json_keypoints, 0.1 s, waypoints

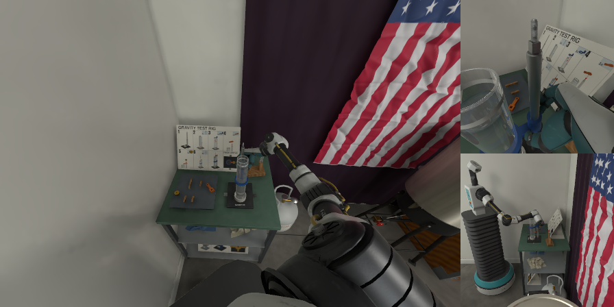R 492 -409 201, -7 57 -82, 99 15 1, 39, tips 14 20 125, 24 73 125, 6 74 126, -10 41 66, -22 39 59. Base. Head -33 42. Camera 61 -52 799, 62 -41 -67, -55 -84 0
{"arm": {"points": [500.9, -476.9, 299.0, 462.9, -413.0, 200.3, 521.0, -404.3, 201.0], "thumb": [14.5, 19.7, 124.9], "index": [24.0, 73.2, 125.4], "middle": [6.0, 73.8, 125.8], "ring": [-10.2, 40.8, 65.8], "little": [-21.6, 38.8, 58.7]}, "base": [0.0, 0.0, 0.000], "head": [-0.582, 0.733]}

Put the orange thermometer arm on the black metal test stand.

{"arm": {"points": [503.1, -479.2, 301.1, 463.5, -416.0, 202.6, 521.5, -406.8, 202.7], "thumb": [14.6, 19.7, 124.9], "middle": [6.0, 73.6, 125.8], "ring": [-10.2, 41.0, 65.9], "little": [-21.2, 39.1, 58.7]}, "base": [0.1, 0.2, 0.000], "head": [-0.572, 0.732]}
